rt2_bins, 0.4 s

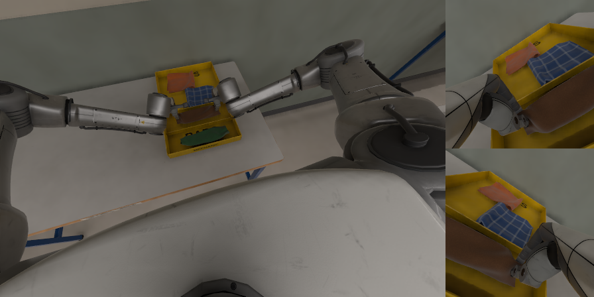R 638 -156 851, 1 7 -100, 100 -8 0, 0, tips 17 39 134, 18 54 135, 7 49 68, -11 46 60. L 644 53 852, 0 -7 -100, -100 -3 0, 0, tips 17 -41 135, 18 -55 135, 7 -48 68, -11 -47 60. Base. Camera 116 -20 1462, 41 -14 -90, -31 -95 0

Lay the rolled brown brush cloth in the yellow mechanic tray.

0 121 129 120 128 128 128 255 128 128 128 128 128 128 128 128 128 128 128 128 120 129 120 128 128 128 254 128 128 128 128 128 128 128 128 128 128 128 128 128 128 128
